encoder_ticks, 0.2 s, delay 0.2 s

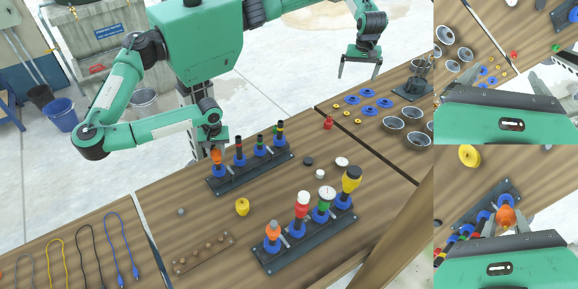R joints 75 45 -90 127 -105 89 -70, 430 -153 193, 1 -1 -100, -46 -89 0, 42. L joints 122 77 -121 112 96 -88 -14, 490 455 320, 0 0 -100, -73 -69 0, 108. Torso joints 776. Base. Camera 1093 -414 983, -64 26 -72, 48 87 -11
2901,2555,1028,3491,850,3057,1254,42,3430,2928,675,3321,3141,1052,1889,108,776,0,0,2048

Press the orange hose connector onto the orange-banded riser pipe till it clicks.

2877,2553,1012,3474,822,3036,1243,34,3429,2922,675,3314,3143,1053,1888,108,775,0,0,2048
